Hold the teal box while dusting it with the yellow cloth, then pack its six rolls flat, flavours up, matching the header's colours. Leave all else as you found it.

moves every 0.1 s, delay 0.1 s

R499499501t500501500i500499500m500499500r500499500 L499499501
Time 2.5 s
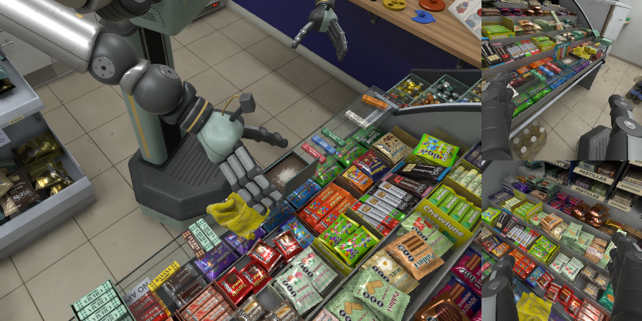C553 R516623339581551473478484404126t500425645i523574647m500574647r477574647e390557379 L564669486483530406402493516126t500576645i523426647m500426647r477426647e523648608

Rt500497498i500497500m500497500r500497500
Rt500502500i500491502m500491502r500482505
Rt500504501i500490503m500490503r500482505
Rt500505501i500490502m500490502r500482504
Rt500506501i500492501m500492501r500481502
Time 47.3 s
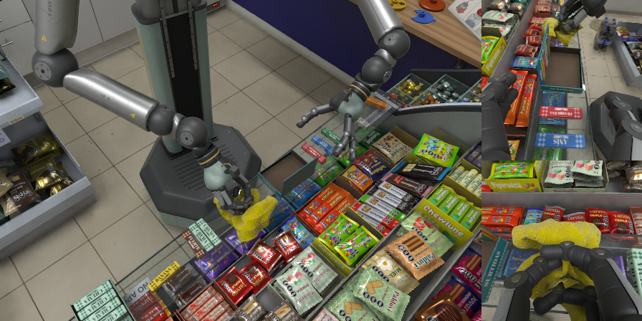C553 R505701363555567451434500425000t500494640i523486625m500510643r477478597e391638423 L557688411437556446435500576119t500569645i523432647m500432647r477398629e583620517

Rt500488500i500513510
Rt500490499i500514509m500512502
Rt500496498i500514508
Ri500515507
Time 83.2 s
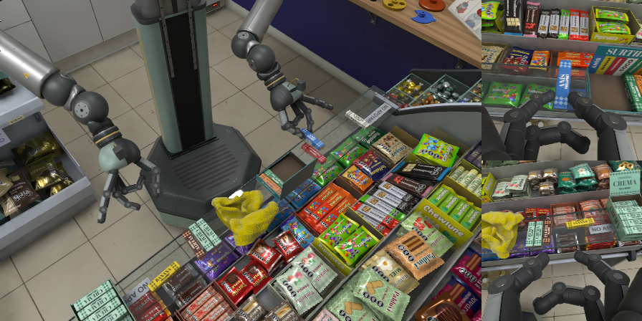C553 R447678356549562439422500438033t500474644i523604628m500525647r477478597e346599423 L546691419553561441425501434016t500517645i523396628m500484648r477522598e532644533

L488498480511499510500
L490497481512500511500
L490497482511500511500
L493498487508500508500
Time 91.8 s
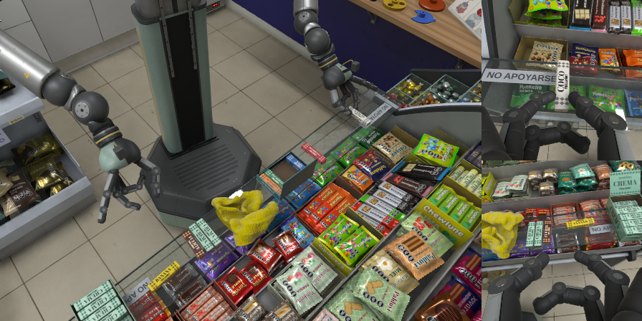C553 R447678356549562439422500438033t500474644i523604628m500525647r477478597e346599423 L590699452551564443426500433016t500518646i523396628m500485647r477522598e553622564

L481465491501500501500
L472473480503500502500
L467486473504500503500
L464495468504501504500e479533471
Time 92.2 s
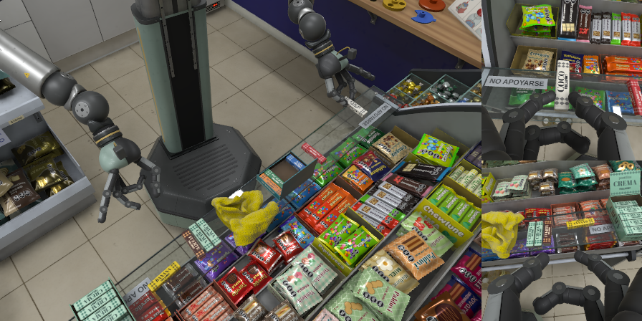C553 R447678356549562439422500438033t500474645i523604628m500525647r477478597e346599423 L581686447550567445426500433016t500518646i523396628m500485647r477522598e553621566

L463499466503501503500e477534464
L463500466504501503500e475533459
L462500466504500504500e474530454
L463500467504500504500e475526451
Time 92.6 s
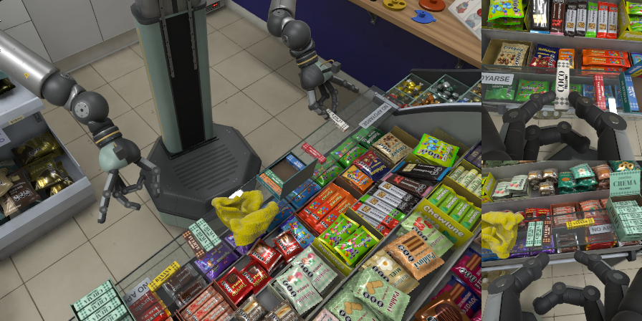C553 R447678356549562439422500438033t500474644i523604628m500525647r477478597e346599423 L565685432545573448424500435016t500518646i523396628m500485647r477522598e542635551

L463500467504501503500e475522449
L464500467504501503500e476518447
L463500466504501504500e475513445
L464500467504500504500e465509448
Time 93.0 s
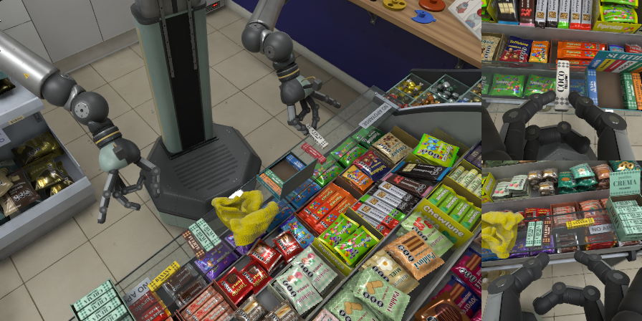C553 R447679356549562439422500438033t500474644i523604628m500525647r477478597e346599423 L550685418541577451424500435016t500518646i523396628m500485647r477522598e531645529

L465501468504500503500e449504453
L467503470504501502500e443498460
L472506475502501502500e459496470
L478510479e485497478
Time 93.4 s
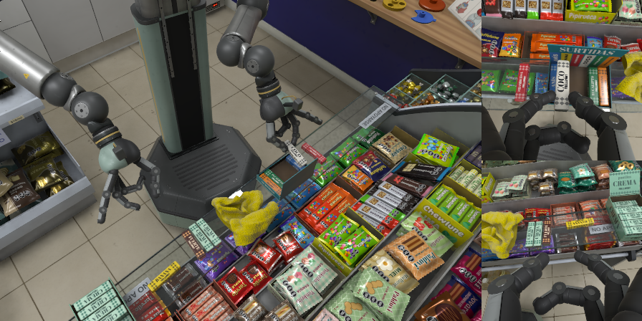C553 R447679356549562439422500438033t500474644i523604628m500525647r477478597e346599423 L532686402536582456423500437016t500518646i523396628m500485647r477522598e512647509

L485511484500500501500e499498485
L490509490e504499489
L494505495e504500494
hold
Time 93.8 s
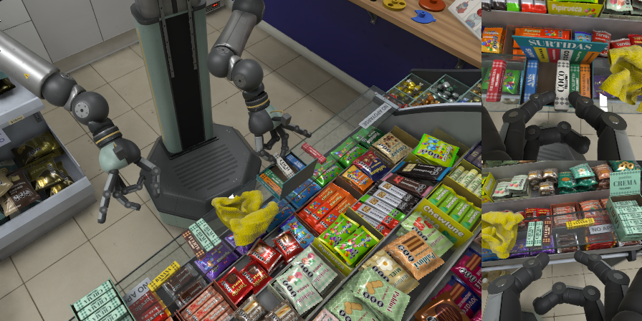C553 R447679356549562439422500438033t500474645i523604628m500525647r477478597e346599423 L526691395535583456423499436016t500518646i523396628m500485647r477522598e508646501

hold
hold
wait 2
L501499502
hold
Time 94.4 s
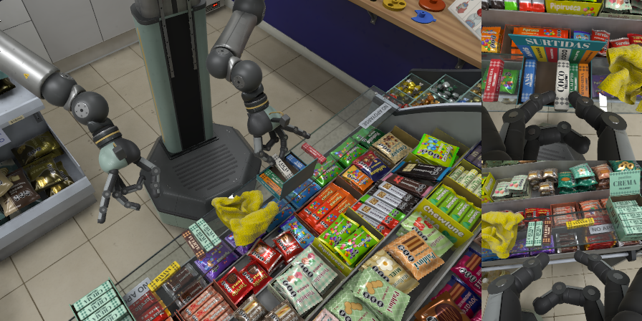C553 R447678356549562439422500438033t500474644i523604628m500525647r477478597e346599423 L526691395535583456423499437016t500518646i523396628m500485647r477522598e509646501

L501499502
hold
hold
hold
L502503499499500499500
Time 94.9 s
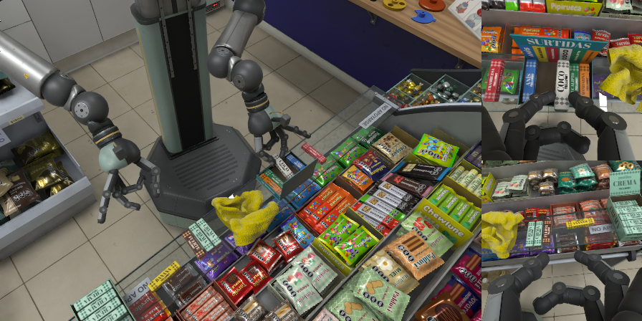C553 R447678356549562439422500438033t500474644i523604628m500525647r477478597e346599423 L526691395535583456423499437016t500518646i523396628m500485647r477522598e509646502

L504508497
L504510498499500499500
L502510500
L500510501
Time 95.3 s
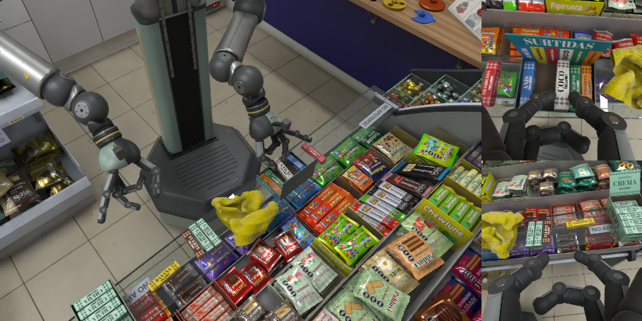C553 R447678356549562439422500438033t500474645i523604628m500525647r477478597e346599423 L527694394536582455423500436016t500518646i523396628m500485647r477522598e509646502

L499508500
L498505497
L498503496
hold
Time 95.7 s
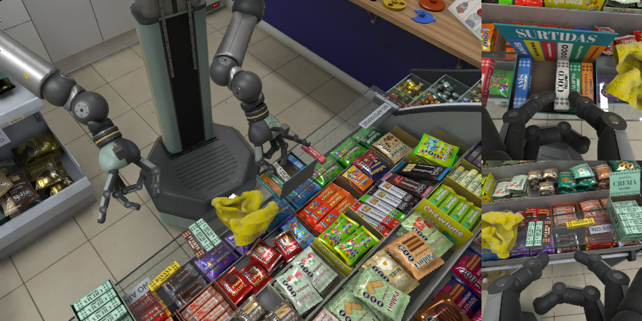C553 R447678356549562439422500438033t500474645i523604628m500525647r477478597e346599423 L526698393536582455423500437016t500518646i523396628m500485647r477522598e508646502

hold
hold
Lt500511499m500492500
Lt500516499m500491500
Lt500515498m500491499
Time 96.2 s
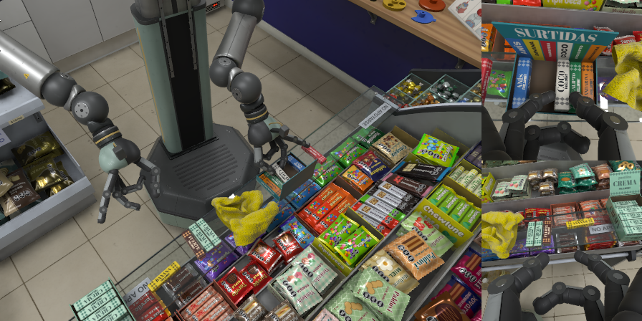C553 R447678356549562439422500438033t500474645i523604628m500525647r477478597e346599423 L526698393536582455423500437020t500521645i523396628m500483647r477522598e508646502

Lt500507500m500495500
Lt500497500m500499500
Lt500493500m500502500
Lt500493500
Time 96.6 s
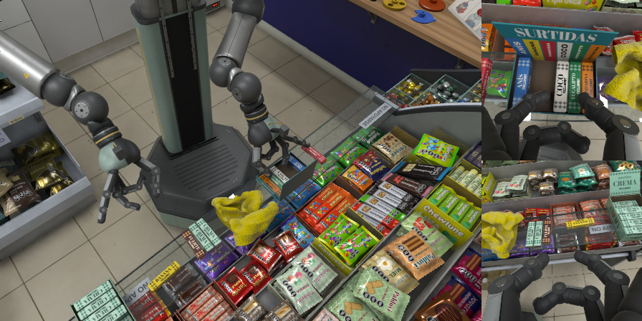C553 R447678356549562439422500438033t500474644i523604628m500525647r477478597e346599423 L526698393536582455423500437036t500530645i523396628m500476647r477522598e508646502

Lt500495500m500502500
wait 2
Lt500499500
hold
L500498501
L500493502
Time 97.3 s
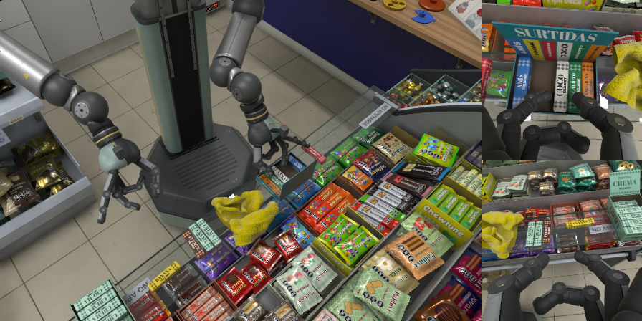C553 R447678356549562439422500438033t500474644i523604628m500525647r477478597e346599423 L526698393536582455423500437027t500523645i523396628m500479646r477522598e508646502

L501487505499500500500
L505484512497500498500e507502511
L510484521496500496500e511503521
L517490530493499494500e514503535
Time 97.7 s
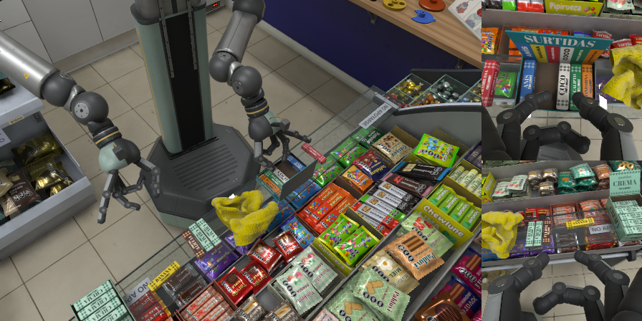C553 R447679356549562439422500438033t500474644i523604628m500525647r477478597e346599423 L527693395537580454423499437027t500523645i523396628m500479646r477522598e509647504

L523497537491498493500e518501547
L525500539491498492500e521497551
L526502539491499492500e523493549
L524507535493499494500e523492543
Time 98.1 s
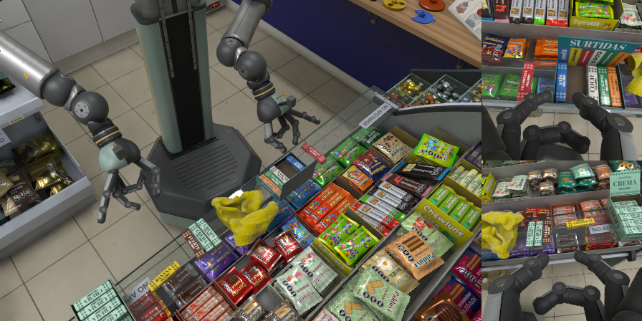C553 R447678356549562439422500438033t500474645i523604628m500525647r477478597e346599423 L537691409546571446424500435027t500523645i523396628m500479646r477522598e517647523

L521510529496500497500
L515510520
L510508513
L505505507
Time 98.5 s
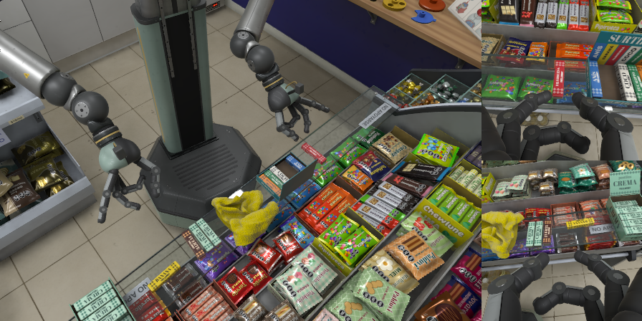C553 R447678356549562439422500438033t500474644i523604628m500525647r477478597e346599423 L546695422550564442424500434027t500523645i523396628m500479646r477522598e526644538

L502501503
hold
hold
L503502496
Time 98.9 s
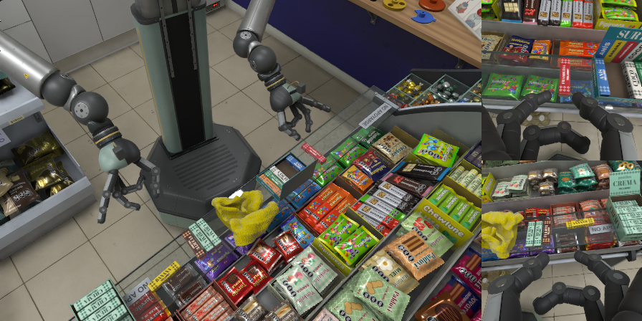C553 R447679356549562439422500438033t500474644i523604628m500525647r477478597e346599423 L547696423550564442425500434027t500523645i523396628m500479646r477522598e527643540

L507505491
L509507488
L508508489
L506509492
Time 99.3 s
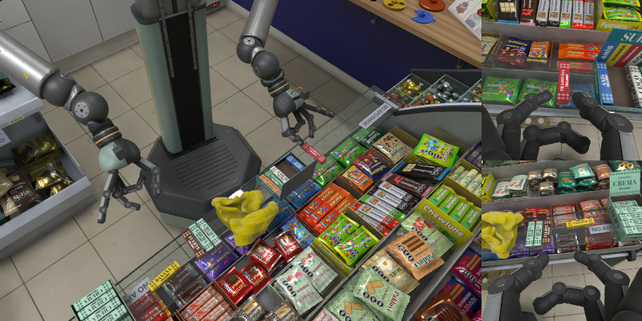C553 R447679356549562439422500438033t500474645i523604628m500525647r477478597e346599423 L550699419550564442425500434027t500523645i523396628m500479646r477522598e528644536

L504509496
L502508499
L502507500
L501504500
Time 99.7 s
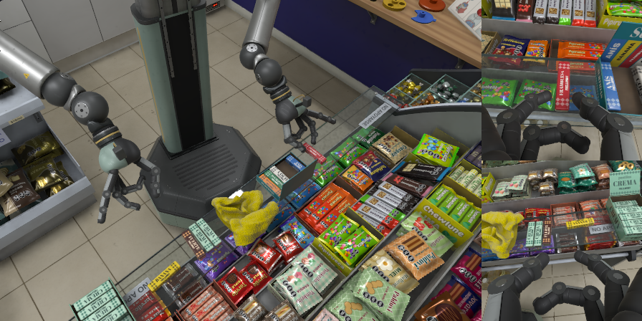C553 R447678356549562439422500438033t500474645i523604628m500525647r477478597e346599423 L551703417550564442425500434027t500523645i523396628m500479646r477522598e528644534

hold
L500500501
hold
Lt500495500m500508500
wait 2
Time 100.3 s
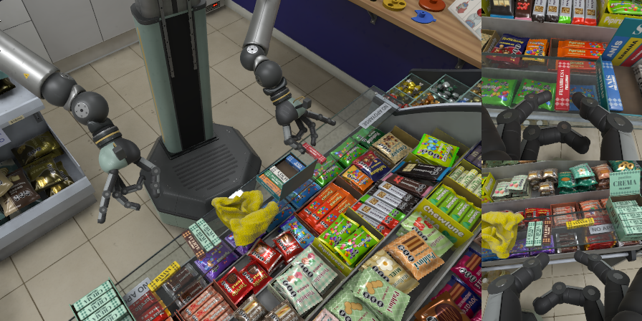C553 R447678356549562439422500438033t500474644i523604628m500525647r477478597e346599423 L551704417550564442425500434025t500523645i523396628m500480647r477522598e528645533

Lm500504500
Lt500496500m500506499
Lt500494500m500508499
Lt500493500m500510498
Lt500492499m500512497
Lt500491497m500514495
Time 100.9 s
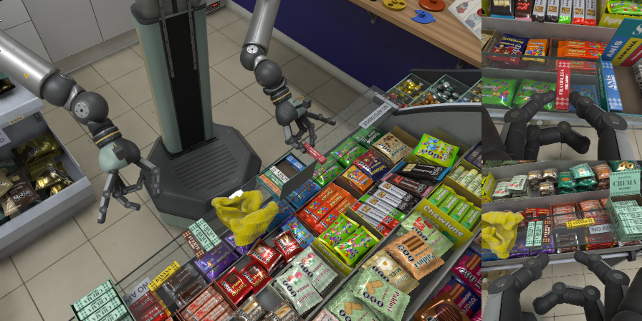C553 R447678356549562439422500438033t500474645i523604628m500525647r477478597e346599423 L551704417550564442425500434016t500519646i523396628m500485648r477522598e528645533

Lt500491496m500514494
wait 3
L500492502
L498483503e502499502
L494475502499499499500e499500501
L488471499498500498500
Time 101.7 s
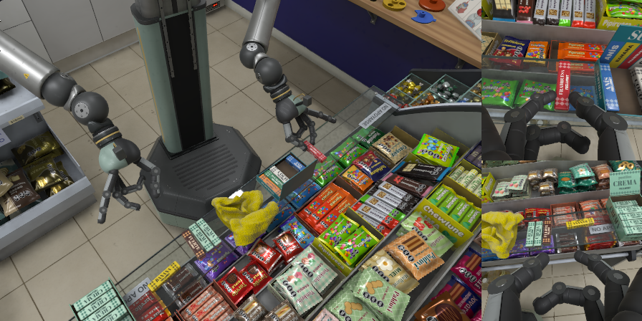C553 R447679356549562439422500438033t500474645i523604628m500525647r477478597e346599423 L551700417550564442425500434015t500518645i523396628m500485648r477522598e528644534

L476478492497500497500
L467489484496500497500
L469495480499501499500
L478498480504501503500e483504473
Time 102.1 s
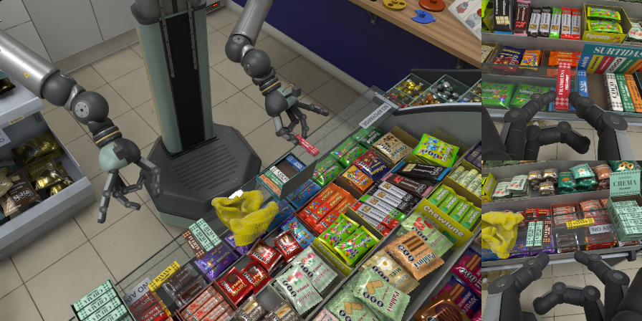C553 R447678356549562439422500438033t500474645i523604628m500525647r477478597e346599423 L541691413552560439424500434015t500518645i523396628m500485648r477522598e521646531

L485499480509500508500e486504468
L490499480512500511500e485503463
L491498482512500511500e486501462
L491498484511500509500
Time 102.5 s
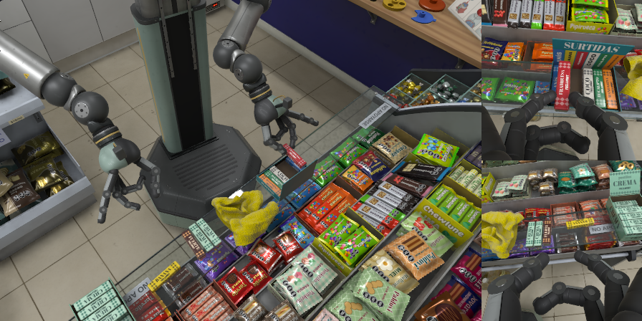C553 R447678356549562439422500438033t500474645i523604628m500525647r477478597e346600423 L533691404545571447424500435015t500518645i523396628m500485648r477522598e514647517

L493498488508500507500
L496499493505500505500
L499499497
L500499500501500501500
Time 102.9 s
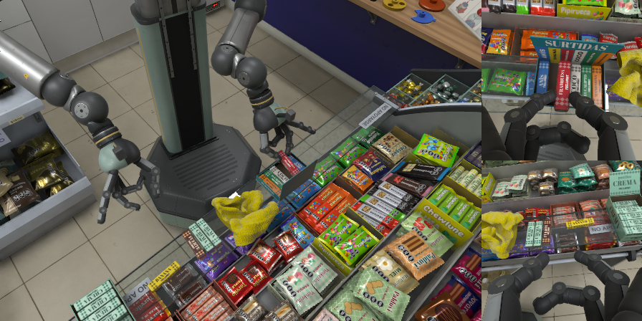C553 R447679356549562439422500438033t500474644i523604628m500525647r477478597e346599423 L530691398537582456424500435015t500518645i523396628m500485648r477522598e510647505

hold
hold
L502503499500500499500
L504506497500500498500
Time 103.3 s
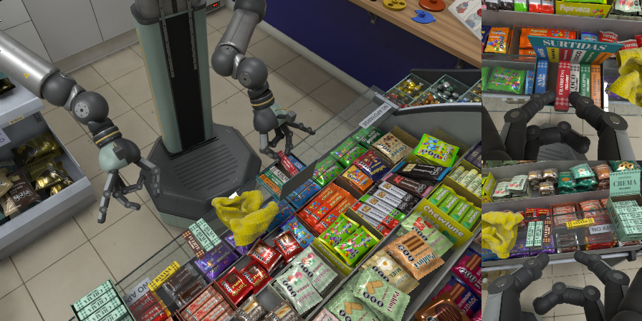C553 R447678356549562439422500438033t500474644i523604628m500525647r477478597e346599423 L530691398536583457424500436015t500518645i523396628m500485648r477522598e510647504

L504508498
L502508500499500499500
L501508501
L500508501
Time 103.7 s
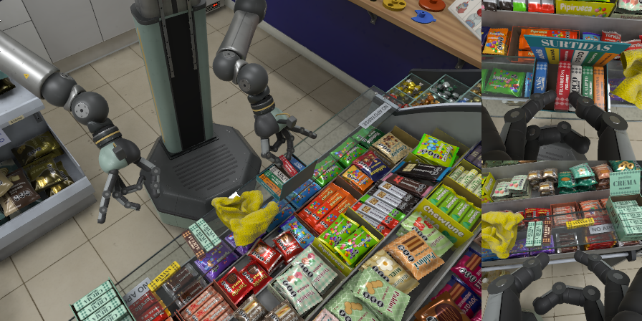C553 R447679356549562439422500438033t500474645i523604628m500525647r477478597e346599423 L531694397538582457424501435015t500518645i523396628m500485648r477522598e510647504

L500507500
L499505498
L498503497
L498501497
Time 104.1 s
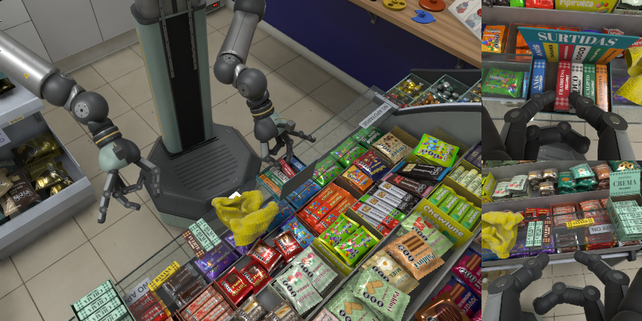C553 R447678356549562439422500438033t500474644i523604628m500525647r477478597e346599423 L531697396538582457424501435015t500518645i523396628m500485648r477522598e509647504

hold
hold
hold
Lt500508500m500491500
Lt500513499
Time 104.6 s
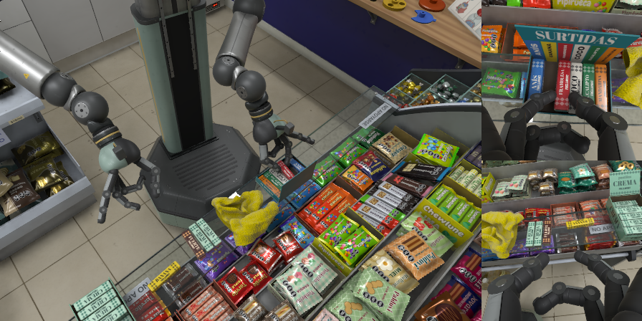C553 R447678356549562439422500438033t500474645i523604628m500525647r477478597e346599423 L530698395538582457424501435015t500518645i523396628m500485648r477522598e509646503

Lt500516499m500491499
Lt500508500
Lt500498500m500500499
Lt500493500m500502500
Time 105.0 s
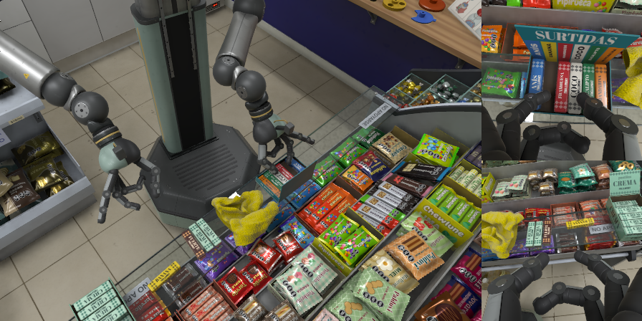C553 R447678356549562439422500438033t500474645i523604628m500525647r477478597e346599423 L530698395538582457424501435037t500531645i523396628m500477647r477522598e509646503

Lt500493500
Lt500495500
hold
hold
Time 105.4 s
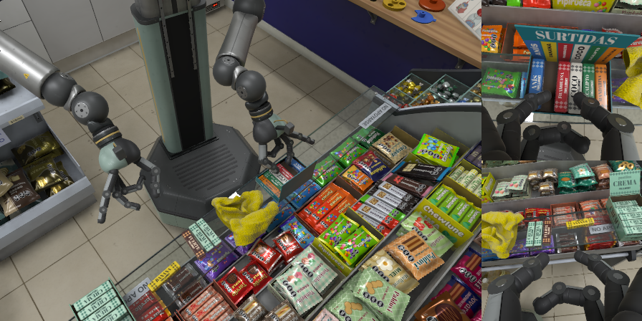C553 R447678356549562439422500438033t500474645i523604628m500525647r477478597e346599423 L530698395538582457424501435029t500524645i523396628m500478647r477522598e509646503

hold
hold
Re501494490
Re502488482
Re503486480
